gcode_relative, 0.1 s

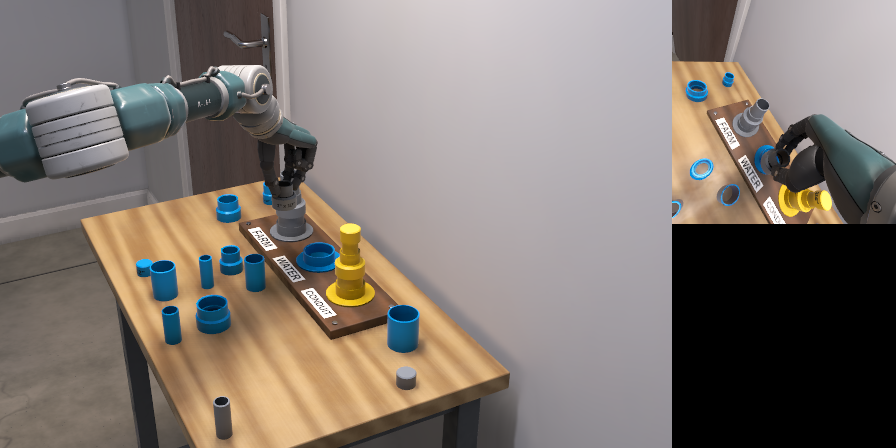R 591 -293 175, -1 0 -100, 96 27 -1, 22, tips 15 28 124, 24 65 126, 6 65 126, -10 43 56, -22 42 51. Base. Camera -140 -1386 796, 54 70 -47, 79 -61 -1

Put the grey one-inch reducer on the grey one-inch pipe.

G91 G1 X14.5 Y17.7 Z7.0 A0.0 B0.0 C0.0 S6.8
